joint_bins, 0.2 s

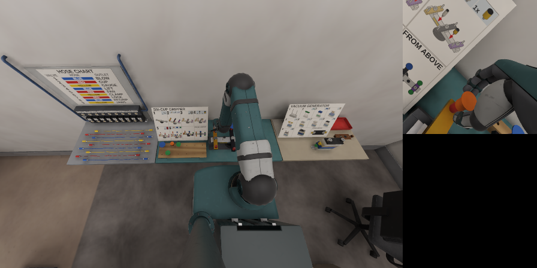R joints -6 67 112 -36 0, 539 62 121, 0 0 -100, 100 10 0, 37, tips 15 21 124, 23 73 125, 7 73 125. Torso joints 964. Head 0 62. Camera 4 173 1037, 47 0 -88, 0 -100 0

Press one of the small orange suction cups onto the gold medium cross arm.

128 127 129 128 128 100 128 128 128 128 128 128 128 128 128 128 128 128
